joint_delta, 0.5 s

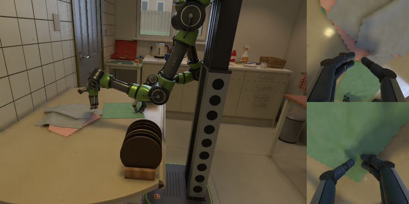R joints -18 -31 118 31 -45 138, 330 -85 797, 13 13 -98, -68 -71 -18, 14, tips 0 -16 146, 12 15 147, -12 15 147. L joints -7 11 93 38 -68 130, 593 74 878, 12 -16 -98, 58 -79 20, 14, tips 0 16 146, 12 -15 147, -12 -15 147. Torso joints 656. Base. Camera 184 1119 1342, 3 -93 -36, -100 -6 6

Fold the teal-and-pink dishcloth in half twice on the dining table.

R500500498501501500502t500500500i500502501m500502501 L497501510492476506500t500500500i500500500m500500500
